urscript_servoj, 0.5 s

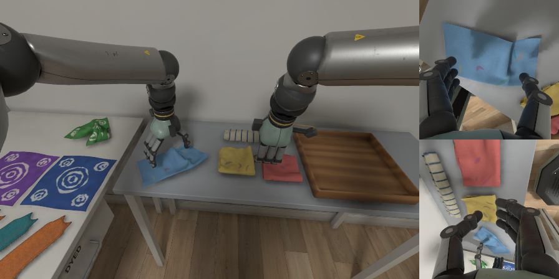R joints 124 27 -118 105 -64 12 -12, 581 -114 133, 26 5 -96, -97 2 -26, 24, tips 0 -21 145, 23 20 146, 0 20 146, -23 20 147. L joints 115 18 -129 77 -67 30 -85, 624 188 63, -3 3 -100, 64 -77 -4, 116, tips 0 68 145, 23 -66 147, 0 -66 146, -23 -66 146. Torso joints 615. Base. Camera 140 8 550, 75 7 -66, 9 -100 0
servoj([2.1632, 0.4636, -2.0608, 1.8298, -1.1156, 0.2075, -0.2070]) # right
rq_move(207) # right
set_thumb([0.000, -0.021, 0.145]) # right
set_index([0.023, 0.020, 0.146]) # right
set_middle([0.000, 0.020, 0.146]) # right
set_ring([-0.023, 0.020, 0.147]) # right
servoj([2.0034, 0.3213, -2.2562, 1.3377, -1.1772, 0.5250, -1.4783]) # left
rq_move(20) # left
set_thumb([0.000, 0.068, 0.145]) # left
set_index([0.023, -0.066, 0.147]) # left
set_middle([0.000, -0.066, 0.146]) # left
set_ring([-0.023, -0.066, 0.146]) # left
set_torso([0.615])
set_base([0.000, 0.000, 0.0000])

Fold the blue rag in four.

rq_move(206) # right
set_thumb([0.000, -0.022, 0.145]) # right
servoj([1.9870, 0.3205, -2.2572, 1.3326, -1.1547, 0.5091, -1.4915]) # left
rq_move(37) # left
set_thumb([0.000, 0.064, 0.146]) # left
set_index([0.023, -0.064, 0.147]) # left
set_middle([0.000, -0.063, 0.147]) # left
set_ring([-0.023, -0.063, 0.147]) # left
set_base([0.000, 0.000, 0.0004])
